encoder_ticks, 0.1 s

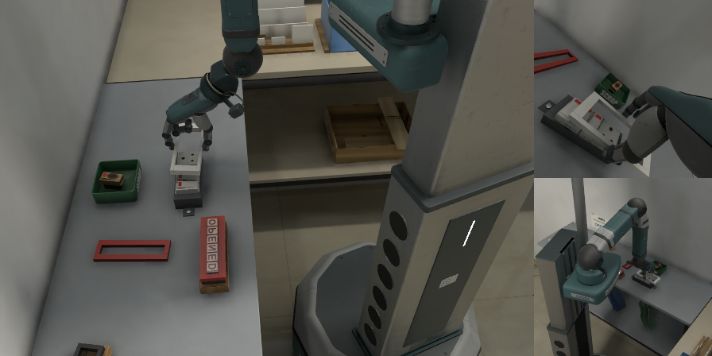R joints -70 65 114 -41 2, 217 467 81, 0 8 -100, 38 92 7, 37, tips 15 11 124, 15 80 125, 6 44 63. Torso joints 842. Base. Camera -585 604 779, 65 -26 -71, -39 -92 -2
1257,2790,3350,1584,2074,37,15,11,124,15,80,125,6,44,63,842,0,0,2048

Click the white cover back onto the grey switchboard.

1217,2790,3320,1651,2078,21,15,26,123,16,64,123,6,45,63,842,0,0,2048
